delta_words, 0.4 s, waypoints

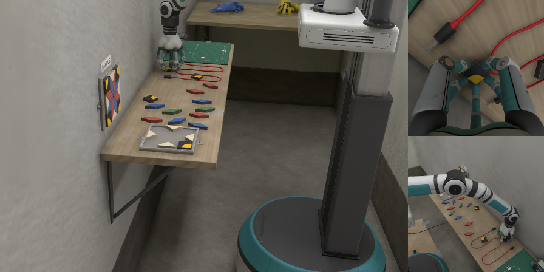R -125 629 1957, 0 100 0, -8 0 -100, 41, tips 0 -31 147, 29 -10 147, 14 21 147, -17 24 146, -24 -7 147. Base. Camera 645, 2 44 90, 100 -4 0

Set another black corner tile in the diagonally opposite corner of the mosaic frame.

R left 1 up 11 near 1 close 15t500505498i493502497m498495498r503496498l508502497
